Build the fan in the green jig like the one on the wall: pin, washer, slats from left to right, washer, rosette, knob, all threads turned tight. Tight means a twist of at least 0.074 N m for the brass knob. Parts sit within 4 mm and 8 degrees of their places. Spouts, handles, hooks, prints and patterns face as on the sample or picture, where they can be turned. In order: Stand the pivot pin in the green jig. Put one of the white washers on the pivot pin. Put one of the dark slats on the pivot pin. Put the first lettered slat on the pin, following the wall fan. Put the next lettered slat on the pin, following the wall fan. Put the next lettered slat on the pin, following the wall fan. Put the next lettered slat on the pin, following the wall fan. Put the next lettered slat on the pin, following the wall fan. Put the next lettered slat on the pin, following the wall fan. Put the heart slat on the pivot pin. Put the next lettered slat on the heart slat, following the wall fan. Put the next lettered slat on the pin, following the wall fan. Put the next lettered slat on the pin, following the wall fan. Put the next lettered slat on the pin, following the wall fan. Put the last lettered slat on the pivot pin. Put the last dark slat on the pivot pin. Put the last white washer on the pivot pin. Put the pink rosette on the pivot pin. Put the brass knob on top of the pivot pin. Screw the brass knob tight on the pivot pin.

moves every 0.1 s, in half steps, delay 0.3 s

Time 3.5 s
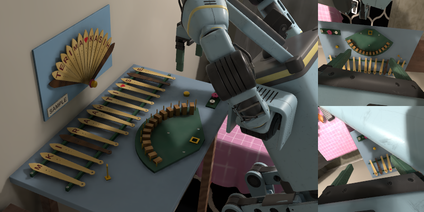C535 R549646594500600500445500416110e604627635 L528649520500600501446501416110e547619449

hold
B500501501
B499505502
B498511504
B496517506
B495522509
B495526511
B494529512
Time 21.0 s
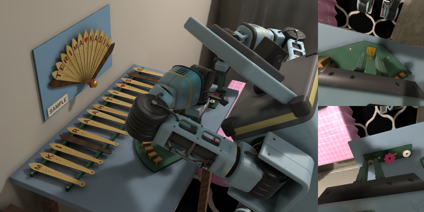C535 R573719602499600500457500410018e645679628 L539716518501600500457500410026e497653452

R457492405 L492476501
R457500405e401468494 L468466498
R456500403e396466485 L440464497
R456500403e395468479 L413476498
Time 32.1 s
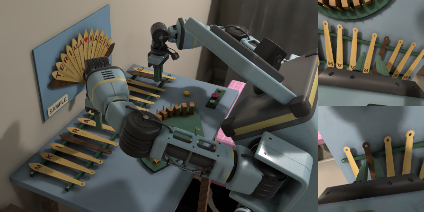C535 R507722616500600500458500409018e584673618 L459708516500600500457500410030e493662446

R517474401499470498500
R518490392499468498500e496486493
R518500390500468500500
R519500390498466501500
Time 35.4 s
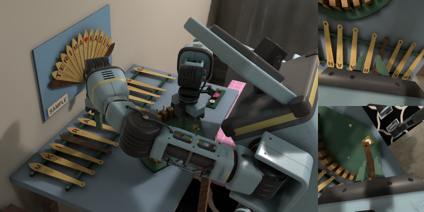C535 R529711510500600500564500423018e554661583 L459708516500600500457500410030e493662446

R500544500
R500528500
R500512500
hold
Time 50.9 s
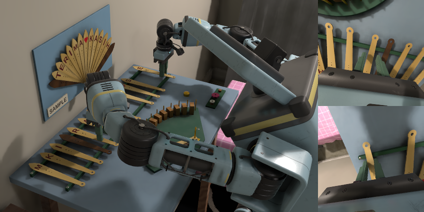C535 R512723629500600500458500409018e589674621 L459721516500600500457500410030e492668445

R509470404500480500500
R509490397500480500500
R509498396498480501500
R509500396497480499500
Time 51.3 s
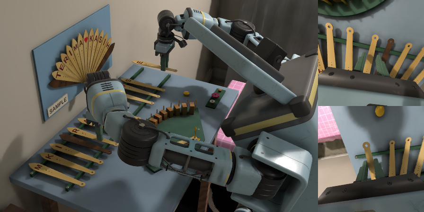C535 R513710617500600500465500406018e589668620 L459721516500600500457500410030e492668445

R509500396499480498500e478490486
R510500393500480500500e475486483
R508500394500480500500
R510500393497480499500
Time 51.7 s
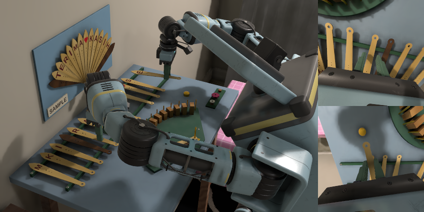C535 R515709595500600500479500402018e588667619 L459721516500600500457500410030e492668445

R508498394498480501500
R509500396498478501500
R509502396500478500500e453490461
R509500396500480500500e454484457
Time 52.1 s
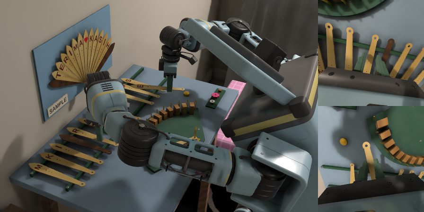C535 R518709572500600501494501400018e581665614 L459721516500600500457500410030e492668445

R510500393500480500500
R510500393499480498500
R510500393499480498500
R509500396498480501500
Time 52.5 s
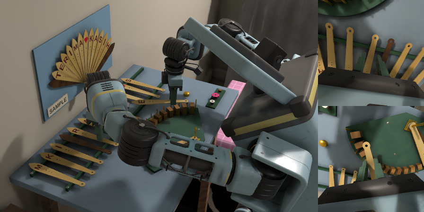C535 R520709549500600501510501401018e572663606 L459721516500600500457500410030e492668445

R508500404498480501500e460488440
R507500415498482501500
R505500439500488500500
R504500463500494500500
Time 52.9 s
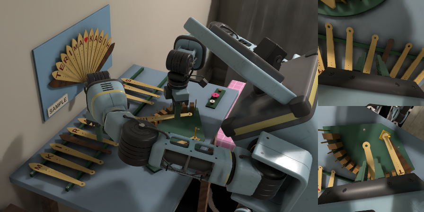C535 R522709527500600500525500403018e561661593 L459721516500600500457500410030e492668445

R502498482
hold
R500500500
hold
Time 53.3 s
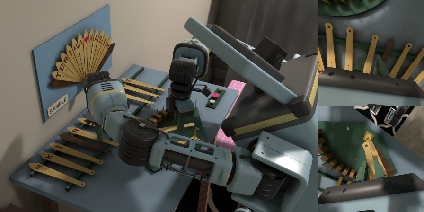C535 R524709513500600500534500406018e555660583 L459721516500600500457500410030e492668445

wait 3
R508504504 L500504500500498500500
R515508507500498500500 L500510500
R517512507 L502518499
R512514504 L502522499
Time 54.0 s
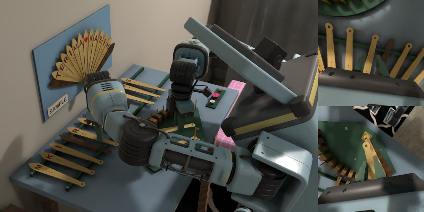C535 R524709512500600500534500406018e555660583 L459721516500600500457500410030e492668445

R505520502 L500520500
R501528502 L500512500500500500485
R500542500
R502548499 L500502500
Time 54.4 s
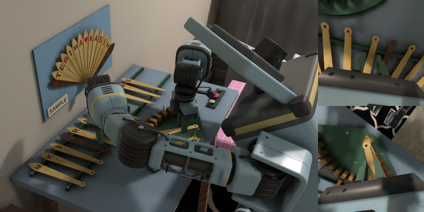C535 R527711513500600500535500406018e556661585 L459725516500600500458500409030e492670445

R500540500 L500502500500500500493
R500526500
R500512500
R500504500
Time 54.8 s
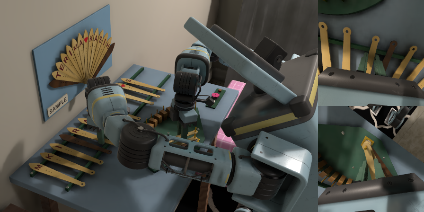C535 R527720513500600500535500406018e555665586 L459726516500600500458500409018e491670445

hold
hold
R500500500500500500511
hold
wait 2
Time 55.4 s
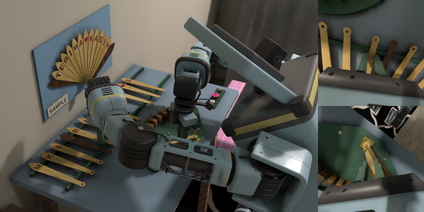C535 R527722514500600500535500406018e554667586 L459726516500600500458500409018e491670445

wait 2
R498494501 L500494500
R498482501 L500482500
R498462511500502500500e511474507 L509458501500498500500e500494500
R497442528500506500500 L523434500500494500500e504464492
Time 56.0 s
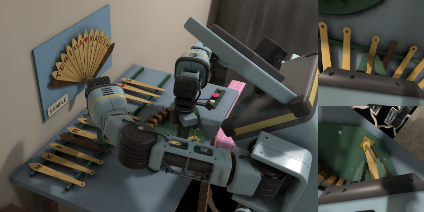C535 R527722514500600500535500406029e554667586 L459726516500600500458500409018e491670445

R493438553500512500500 L548428498500486500500e507450485
R487452580500518500500 L576438499500480500500e507454477
R484476601500522500500 L599468500499474498500e504470475
R479488606500524500500 L606482500499470498500
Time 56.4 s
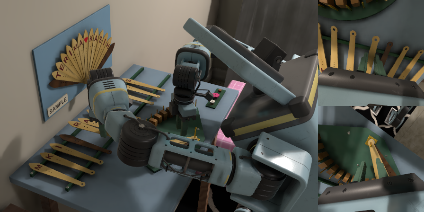C535 R526713518500600500532500405029e557662588 L462715516500600500461500408018e492667444

R482498608500524500500 L612496500499470498500
R481502606500522500500 L612500500499470498500
R475502606502524499500 L614500499499470498500e506480500
R465500603502528499500 L612500500499470498500e508476506
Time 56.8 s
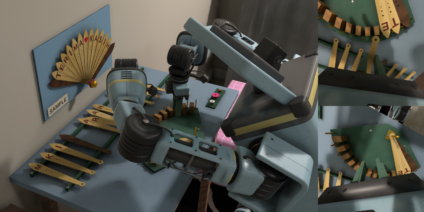C535 R522708539500600500516500401029e566661600 L483709516500600500480500402018e493659439

R452500595500532500500 L608500499499470498500e511472513
R437500583500534500500 L601500499499472498500
R423508566502536499500 L580502500499478498500
R414520551502536499500 L553502501501486497500
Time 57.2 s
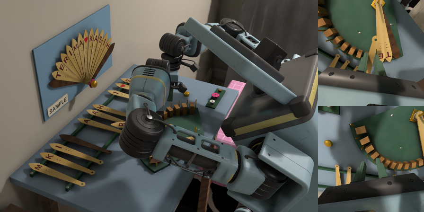C535 R516708561500600500497500400029e575663609 L507709515500600500502500400018e494655438

R416536539501532502500 L529500499501492497500
R427552529501528502500
R446552522503522501500 L503500501
R466540512501512502500
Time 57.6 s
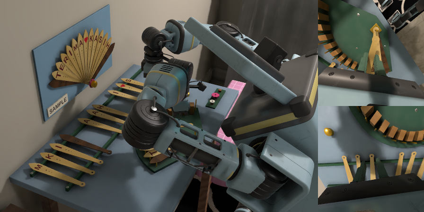C535 R499711575501600499471500404029e570665606 L522709515501600500516500401018e496651442

R482522504501506502500
hold
hold
hold
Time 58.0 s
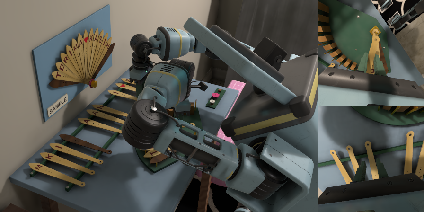C535 R489720579500600500458500409029e564671600 L523709515501600500517500401018e496651442

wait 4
R500506500 L509502501
R500510500 L516504503
R500518500 L518508504
R500522500 L514514504
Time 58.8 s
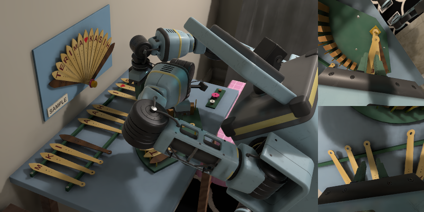C535 R489721579500600500458500409029e563671600 L523709515501600500517500401018e496651442

R499520498 L506522500
R499514498500498500485 L502528499
L500540500
R500502500500500500500 L500548500e496514506
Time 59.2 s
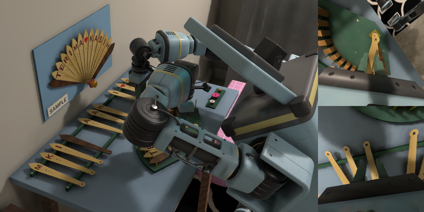C535 R489724579500600500457500409029e563673600 L526711516501600500517500401018e497651444

R500502500500500500493 L500538500e498510507
L500524500e499506504
Re500494500 Le499506503
L500502500
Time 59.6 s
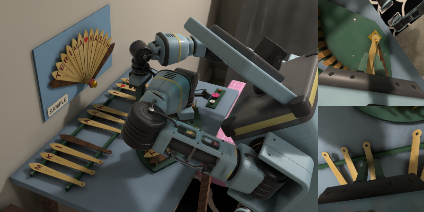C535 R489726579500600500458500409018e563674600 L527719516501600500517500401018e495654445

hold
hold
L500500500500498500511
hold
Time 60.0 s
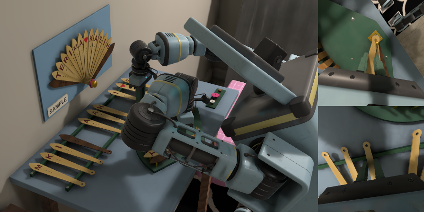C535 R489726579500600500458500409018e563673600 L527722516501600500517500401018e495655445

hold
hold
hold
hold
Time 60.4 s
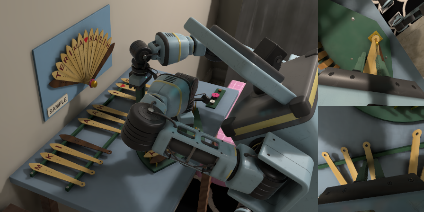C535 R489726579500600500458500409018e563673600 L527722516501600500518500402029e495655445

R500500500 L498498501
R500490500 L498488501
R501474497 L496476499500502500500
R507450489500498500500 L484456491500504500500
R513434477500496500500 L468442481500506500500
R524434454500492500500 L443446469500510500500
R536446431500486500500 L423464459500516500500
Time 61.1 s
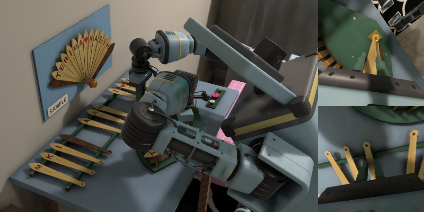C535 R489722578500600500458500409018e563672600 L526718516501600500517500401029e495654445

R546468417500482500500 L410484453501518502500
R549486409500482500500 L407494451501518502500e495516436
R549498409499482498500 L407500451498518501500e498514446
R549500407499480498500 L407500451498518501500e499518448
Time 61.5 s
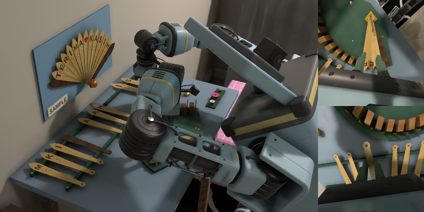C535 R495709567499600500466500406018e565665600 L513709509501600501508501400029e495653434

R549500409499480498500 L407502451500518500500e499522454
R549500407498482501500 L407500451501518502500e501518460
R551500407498482501500 L407502451501518502500e502516463
R549500409499482498500 L407500451501518502500e502514470
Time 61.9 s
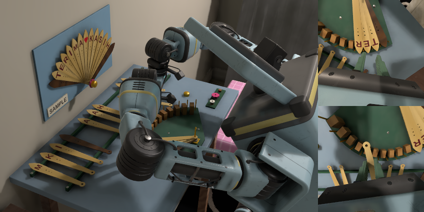C535 R506709547500600501480501402018e564663599 L493708498501600500494500400029e494657421

R546500417499482498500 L407500451498518501500e502514476
R540500425500484500500 L407502451498520501500e501512485
R529500448500490500500 L407502451501518502500e499510492
R516500467500494500500e492492484 L408504453501518502500
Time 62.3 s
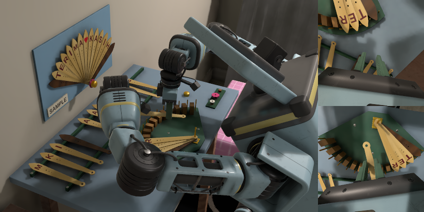C535 R517709528500600500493500400018e560661593 L473708487501600501481501402029e495661413

R507500485e497492491 L411518454501518502500
L416532457499518503500
R501502502497500499500 L428546463499514503500
L442550471501512502500
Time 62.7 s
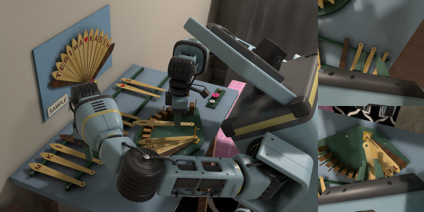C535 R523709518500600501500501400018e557660587 L453709477501600501468501405029e494663411

R500500500500500500500 L462542481500508500500
L479528488
R500498500 L492514496
L497504499
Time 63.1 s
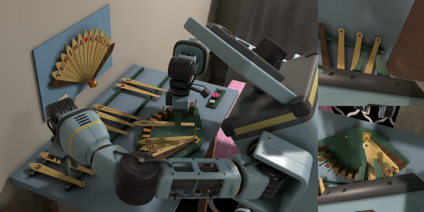C535 R523709518500600500500500400018e557660587 L439719469501600501458501409029e493668413

hold
hold
hold
hold
hold
